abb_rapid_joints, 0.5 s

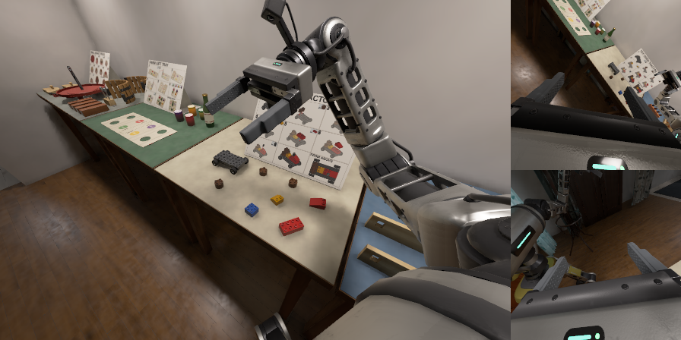R joints 53 42 -15 112 -57 88 -30, 359 -113 344, -13 91 -39, 99 13 -1, 110. L joints -15 66 71 112 -65 90 7, 333 411 372, 71 -55 -44, -39 -83 40, 110. Torso joints 331. Base. Head -26 40. Camera 116 -37 453, 68 -34 -65, -44 -90 0
T_ROB_R: MoveAbsJ [52.7,42.2,-15.4,112.4,-57.4,87.7,-29.8], vmax, fine, tool0;
T_ROB_R: g_MoveTo 110.0;
T_ROB_L: MoveAbsJ [-14.6,65.7,71.0,112.5,-64.6,89.9,7.4], vmax, fine, tool0;
T_ROB_L: g_MoveTo 110.0;
Set_torso [331.0];
Set_base [0.0,0.0,0.0];
Set_head [-26.3,40.5];

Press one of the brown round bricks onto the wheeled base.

T_ROB_R: MoveAbsJ [49.5,43.3,-23.7,109.2,-74.6,84.0,-32.7], vmax, fine, tool0;
T_ROB_R: g_MoveTo 47.2;
Set_head [-26.2,40.4];
